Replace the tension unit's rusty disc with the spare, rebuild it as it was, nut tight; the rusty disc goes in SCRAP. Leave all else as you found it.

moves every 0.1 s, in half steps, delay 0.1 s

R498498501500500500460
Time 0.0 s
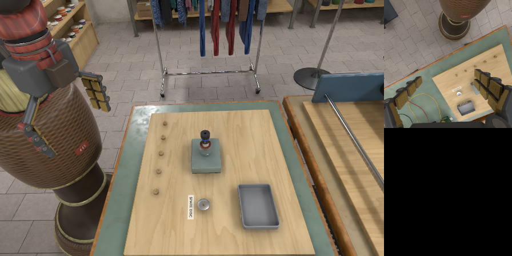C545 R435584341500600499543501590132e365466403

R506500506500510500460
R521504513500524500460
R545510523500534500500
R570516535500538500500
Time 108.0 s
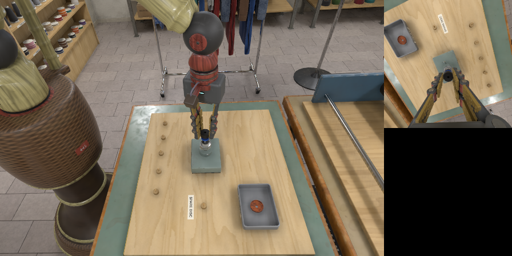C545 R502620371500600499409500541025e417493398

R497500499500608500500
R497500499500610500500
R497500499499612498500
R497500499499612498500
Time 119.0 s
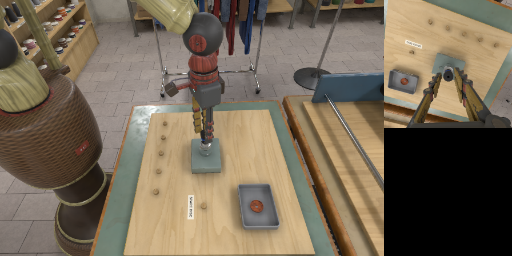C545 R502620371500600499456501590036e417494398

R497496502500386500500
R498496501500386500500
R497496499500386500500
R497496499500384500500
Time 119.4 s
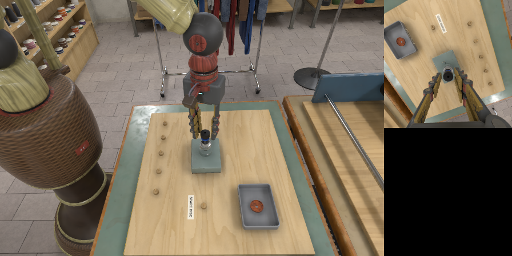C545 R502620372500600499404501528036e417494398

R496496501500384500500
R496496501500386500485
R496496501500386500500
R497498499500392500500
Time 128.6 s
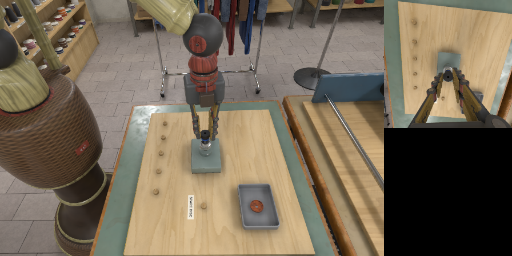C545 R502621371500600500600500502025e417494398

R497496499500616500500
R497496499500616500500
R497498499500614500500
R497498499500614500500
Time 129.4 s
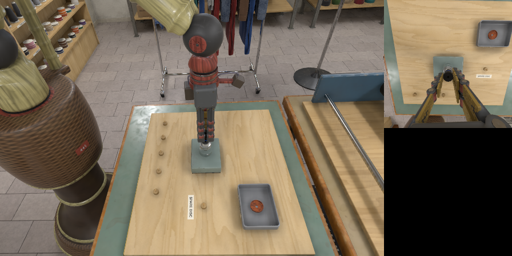C545 R502621372500600500498500400025e416494398

hold
hold
R496496501500500500511
R496496501500492500500
R496496501500452500500
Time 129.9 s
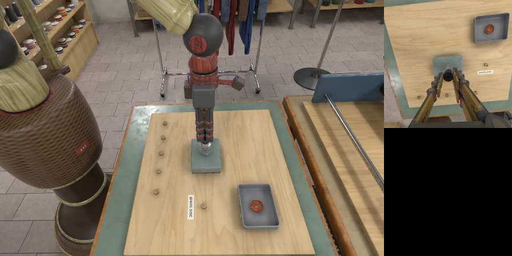C545 R502621372500600500493500400025e416494398

R494496499500410500500
R496496498500390500500
R498496497500386500500
R499498498500386500500
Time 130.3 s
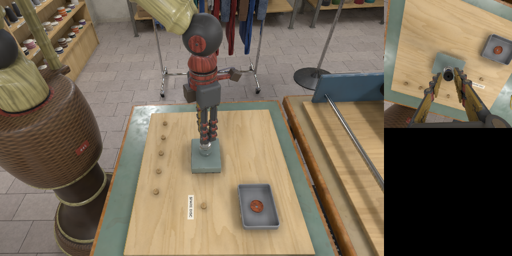C545 R501620372500600499545499411037e416494398

R497498499500386500500
R496496498500384500500
R496496498500384500500
R496496498500386500500
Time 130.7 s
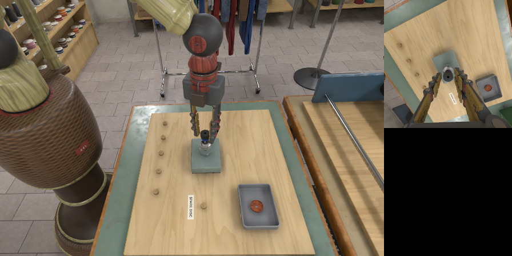C545 R502621371500600499596500473037e416494398

R497498499500386500500
R497496499500386500500
R497496499501386502500
R499496498501386502500
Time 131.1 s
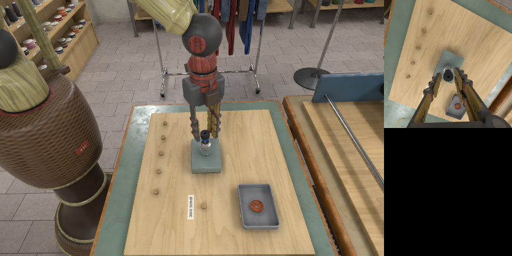C545 R502621371501600499585500553037e416494398

R499498498500384500500
R497496499500384500500
R497496499500386500500
R497496499500386500500
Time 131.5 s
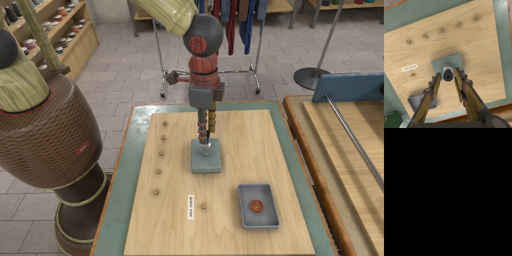C545 R502621371500600499517501598037e417494398

R497498499500386500500
R497496499500384500500
R497496499500384500500
R497496499500386500500
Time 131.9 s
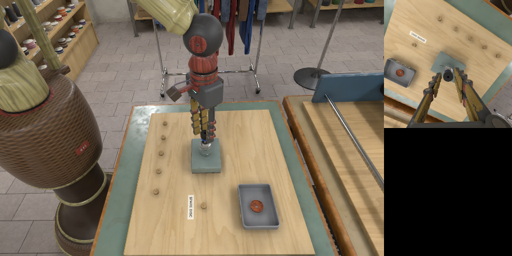C545 R502621371500600499439501579037e417494398

R498496501500386500500
R498496501500386500500
R497496499500386500500
R497498499500386500500
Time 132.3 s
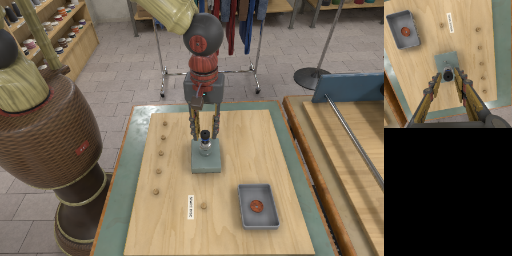C545 R502621372500600499400500508037e417494398

R497498499500384500479
R496496501500384500500
R496496501500392500500
R494496499500432500500
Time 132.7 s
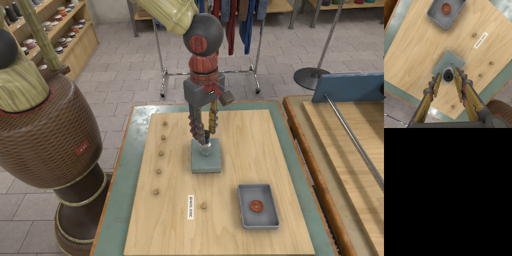C545 R502621372500600499427500431037e417494398

R496496498500480500500
R499496498502538499500
R499496498502584499500
R499496498500606500500
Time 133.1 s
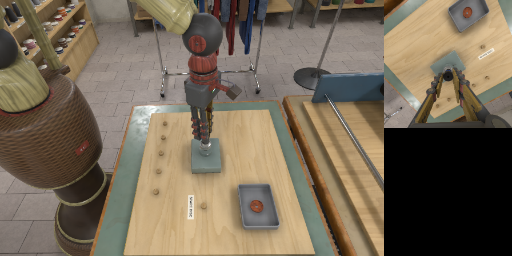C545 R502621372500600499442500419026e416494398

R499496498500608500500
R499496498500608500500
R498496497500608500500
R498496497500608500500
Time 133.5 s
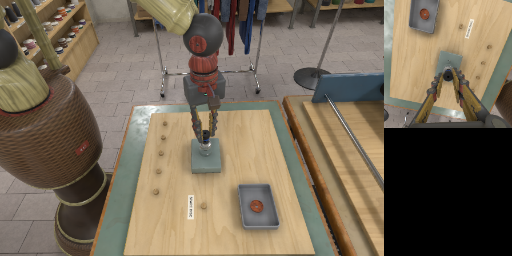C545 R502621372500600499402500483025e417494398

R496496498500608500500
R496496498500608500500
R496496498500608500500
R496496498500608500500
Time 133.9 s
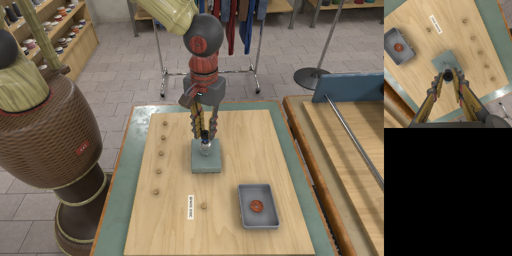C545 R502621371500600500418500557025e417494398

R496496498500608500500
R496496498500608500500
R496496498500608500500
R496496498500608500500
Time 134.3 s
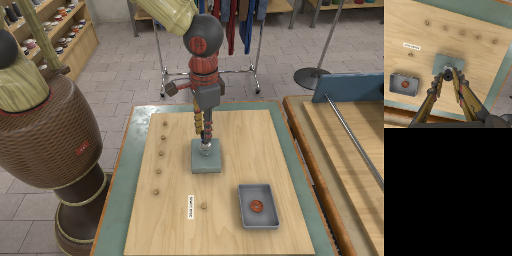C545 R502621371500600500482500598025e417494397

R494496499500608500500
R496496501500608500500
R496496501500608500500
R496496501500608500500
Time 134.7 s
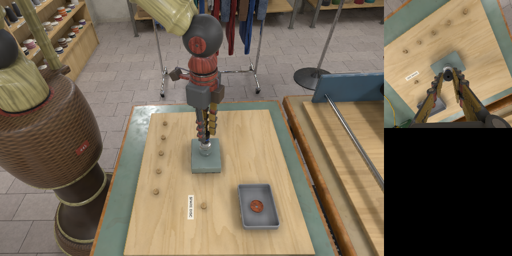C545 R502621371500600500557500582025e416494397

R496496501500610500500
R496496501500610500500
R497496499500602500500
R497496499500568500500
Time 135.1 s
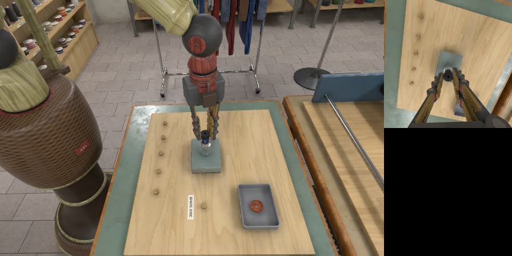C545 R501621371500600499598500519025e416494398

hold
hold
hold
R495496496500546500500
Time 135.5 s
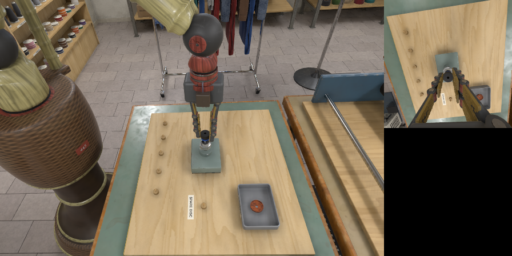C545 R502621372500600500599500490025e416494398

R495496496500590500500
R495496496500610500500
R495496496500604500500
R493496497498570501500
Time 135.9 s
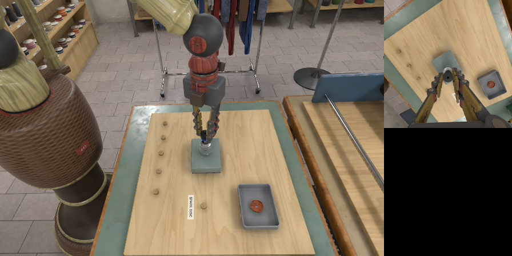C545 R502621372500600500583500445025e416494398

R493496497498532501500
hold
hold
R494496499500504500540
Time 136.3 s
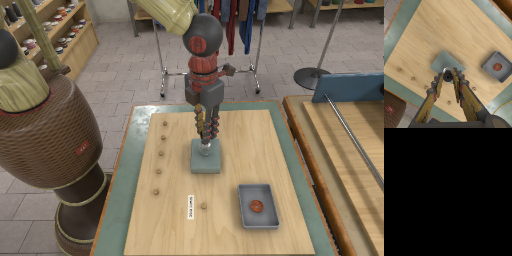C545 R502621371500600499564499423026e416494398

R494496499500502500540
R494496499500502500540
R494496499500502500540
R494492499500502500540
R497486499500500500540
R500478500500500500540
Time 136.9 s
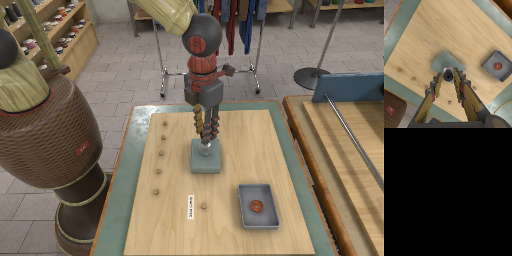C545 R501620371500600500563499422035e416494398

R500470500500500500540
R497450499500500500540
R496432501500500500540
R496418501500500500540
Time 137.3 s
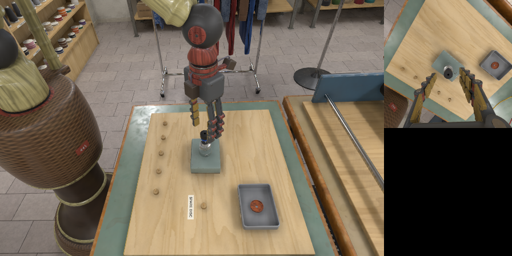C545 R502615372500600499563499422069e414491398

R497414499500500500540
R499414498500500500540
R497420499500500500536
R497438499
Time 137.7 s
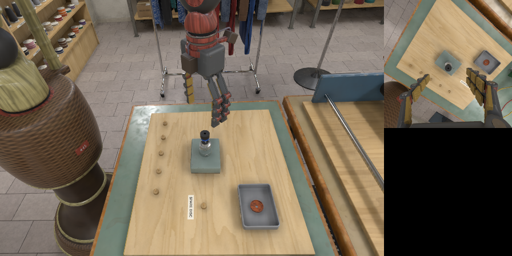C545 R501597372501600499563499422104e408485400

R497458499
R497480499
hold
hold
